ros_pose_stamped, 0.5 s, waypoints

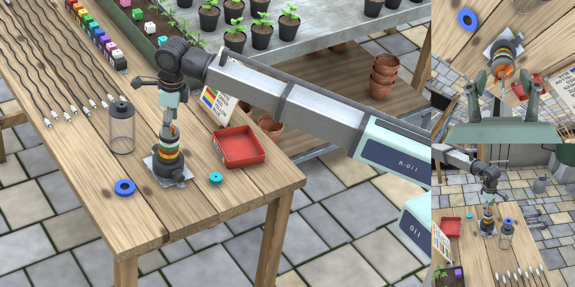R 518 -649 169, 0 0 -100, -63 -78 0, 66. Base. Camera 1253 625 1421, -43 -61 -67, -85 52 7
pose: {position: {x: 0.5182, y: -0.6492, z: 0.1690}, orientation: {x: -0.943, y: 0.334, z: 0.000, w: 0.002}}
gripper: {position: 0.0658}
base: {forward: 0.0000, left: 0.0000, turn_left: 0.000}

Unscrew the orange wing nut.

pose: {position: {x: 0.5182, y: -0.6491, z: 0.1691}, orientation: {x: -0.924, y: 0.383, z: -0.001, w: 0.002}}
gripper: {position: 0.0013}
base: {forward: 0.0006, left: 0.0000, turn_left: 0.000}
